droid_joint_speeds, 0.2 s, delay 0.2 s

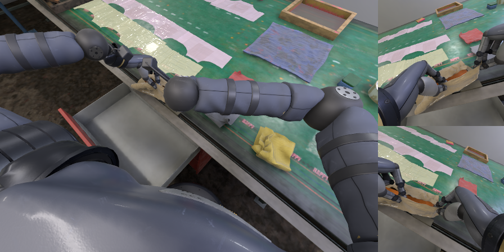R joints 76 -4 -90 108 36 -101 126, 414 168 924, 9 33 -94, 97 -25 0, 0, tips 15 46 123, 27 50 126, 3 43 124, -10 43 56, -22 42 51. L joints -39 93 25 124 85 -37 31, 440 290 917, -8 -33 -94, -98 21 1, 0, tips 15 -38 126, 25 -47 125, 8 -50 127, -10 -43 56, -22 -42 51. Torso joints 655. Base. Head 22 62. Camera 110 25 1347, 43 18 -88, 38 -93 0

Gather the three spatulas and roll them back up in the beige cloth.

[0.01, 0.02, 0.02, -0.03, 0.00, 0.03, -0.04, 1.00, 0.000, 0.000, 0.000, 0.000, 0.000, 0.000, 0.000, 0.000, 0.000, 0.000, 0.000, 0.000, 0.000, 0.000, 0.000, -0.01, 0.10, 0.01, -0.05, 0.07, 0.05, 0.00, 1.00, 0.000, 0.000, 0.000, 0.000, 0.000, 0.000, 0.000, 0.000, 0.000, 0.000, 0.000, 0.000, 0.000, 0.000, 0.000, 0.000, 0.000, 0.000, 0.00, 0.00, 0.00]
